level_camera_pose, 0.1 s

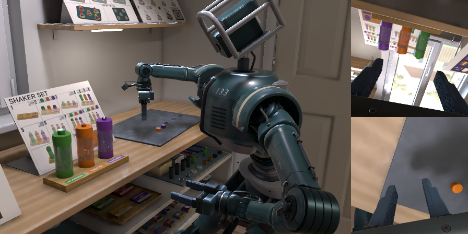R -136 443 1526, 0 100 0, -13 0 99, 39. L 28 506 953, -86 -1 52, -52 1 -86, 78. Base. Camera 558, 0 28 96, 100 -1 0
R466611632500600500487500599039 L507627488414499552448501414078 B500500500

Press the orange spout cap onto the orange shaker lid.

R472617643500600500482500598039
